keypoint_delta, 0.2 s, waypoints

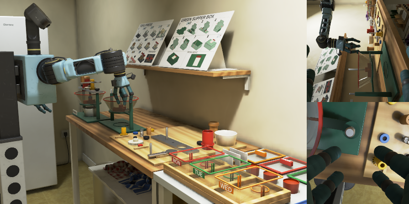R -153 274 1709, 13 99 8, 63 -2 -78, 38, tips 19 -27 131, 19 27 131, -19 27 131, -19 -27 131. L -622 293 1903, 73 -3 -68, 4 100 0, 112, tips 19 66 131, 19 -66 131, -19 -66 131, -19 66 131. Base. Camera 448, 0 16 99, 100 1 0

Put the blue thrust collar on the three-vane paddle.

R531552463486498504504499538i500500500m500500500r500500500 L500500500501500501500500500 B500500500
